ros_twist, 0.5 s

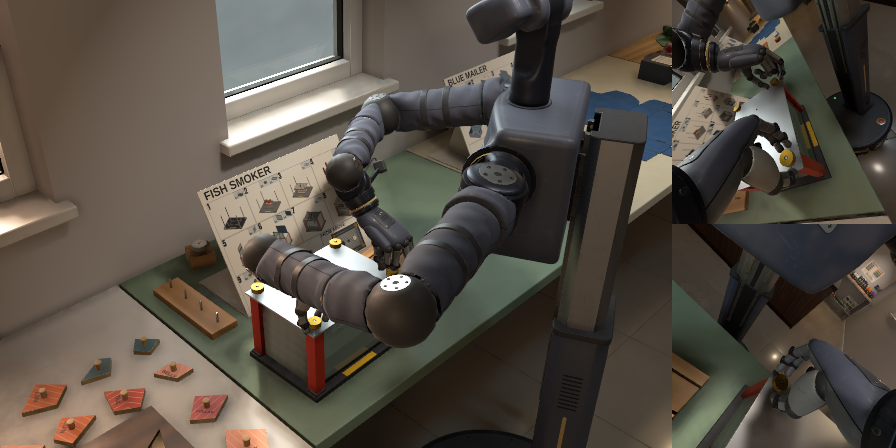R 265 109 188, 0 0 -100, -97 25 0, 32, tips 15 23 124, 24 70 126, 6 71 126, -10 41 65, -22 40 58. L 352 311 185, -1 1 -100, 23 97 1, 32, tips 15 -23 124, 24 -70 126, 6 -70 126, -10 -40 65, -21 -39 59. Base. Camera -74 1307 1062, 30 -79 -53, -94 -35 -1

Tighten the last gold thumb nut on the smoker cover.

right_twist: {linear: {x: 0.000, y: 0.001, z: -0.001}, angular: {x: 0.00, y: 0.01, z: 1.84}}
right_gripper: {position: 0.033}
right_thumb: {thumb_x: 0.000, thumb_y: 0.000, thumb_z: 0.000}
right_index: {index_x: 0.000, index_y: 0.000, index_z: 0.000}
right_middle: {middle_x: 0.000, middle_y: 0.000, middle_z: 0.000}
right_ring: {ring_x: 0.000, ring_y: -0.002, ring_z: 0.001}
right_little: {little_x: -0.001, little_y: -0.002, little_z: 0.002}
left_twist: {linear: {x: 0.000, y: 0.000, z: 0.000}, angular: {x: 0.01, y: -0.02, z: 1.83}}
left_gripper: {position: 0.032}
left_thumb: {thumb_x: 0.000, thumb_y: 0.000, thumb_z: 0.000}
left_index: {index_x: 0.000, index_y: 0.000, index_z: 0.000}
left_middle: {middle_x: 0.000, middle_y: 0.000, middle_z: 0.000}
left_ring: {ring_x: 0.000, ring_y: 0.000, ring_z: 0.000}
left_little: {little_x: 0.000, little_y: 0.000, little_z: 0.000}
cmd_vel: {linear: {x: 0.000, y: 0.000}, angular: {z: 0.000}}
